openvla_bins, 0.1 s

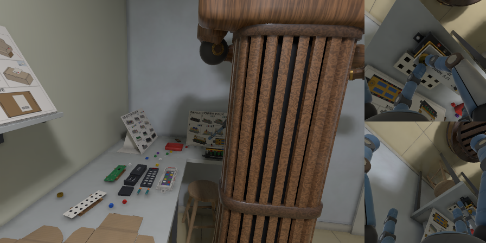R 740 12 1259, -4 97 22, -100 -6 8, 195, tips 0 -110 179, 109 0 179, 0 109 179, -109 0 179. L 336 146 1365, -4 97 23, -15 22 -96, 4, tips 0 13 179, 146 0 157, 0 -11 178, -146 0 157. Base. Camera 553, 4 -97 -23

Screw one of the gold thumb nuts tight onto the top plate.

128 128 128 128 128 128 255 128 128 128 128 128 128 128 128 128 128 128 128 128 128 128 127 159 135 23 128 128 128 128 128 128 128 127 128 128 128 128 128 128 128
